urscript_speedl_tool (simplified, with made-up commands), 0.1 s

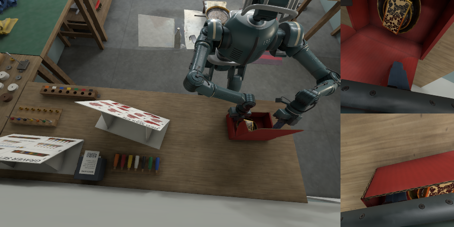R 413 890 318, 1 99 -15, 100 -1 -2, 0. L 558 756 217, -25 85 -47, 96 27 -3, 0. Base. Camera 906, 2 93 37, 100 -2 0

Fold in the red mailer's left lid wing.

right: speedl(in_tool([0.000, 0.000, 0.000, 0.00, 0.00, 0.00]), a=5)
right: rq_move(254)
left: speedl(in_tool([-0.003, 0.002, 0.005, 0.00, 0.00, 0.00]), a=5)
left: rq_move(255)
set_base([0.000, 0.000, 0.00])
